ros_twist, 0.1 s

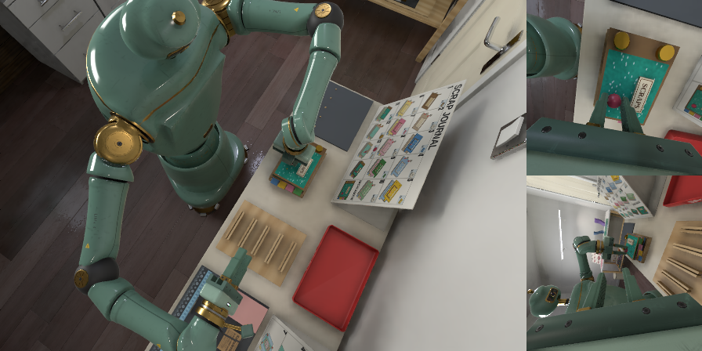R 523 -317 222, -3 98 -21, 39 -19 -90, 30. L 491 8 89, -1 1 -100, 100 0 -1, 23. Base. Camera 577 -314 920, -16 27 -95, 87 50 0

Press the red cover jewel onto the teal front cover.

right_twist: {linear: {x: 0.000, y: 0.000, z: 0.000}, angular: {x: 0.00, y: 0.00, z: 0.00}}
right_gripper: {position: 0.030}
left_twist: {linear: {x: 0.002, y: -0.013, z: -0.006}, angular: {x: 0.00, y: 0.00, z: 0.00}}
left_gripper: {position: 0.013}
cmd_vel: {linear: {x: 0.000, y: 0.000}, angular: {z: 0.00}}
